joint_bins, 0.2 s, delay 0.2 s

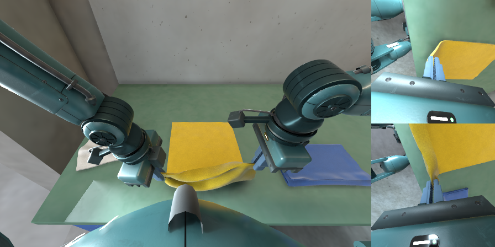R joints 97 55 -85 142 99 -94 -2, 287 -174 972, 5 0 -100, 100 -1 5, 5. L joints 145 14 -143 139 113 -20 170, 282 67 925, 4 -24 -97, 99 -14 8, 3. Torso joints 355. Base. Head 0 45. Camera 110 0 1285, 71 0 -71, 0 -100 0

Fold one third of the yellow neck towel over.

117 128 121 117 124 131 117 16 109 134 131 116 135 117 112 0 128 128 128 128 128 128
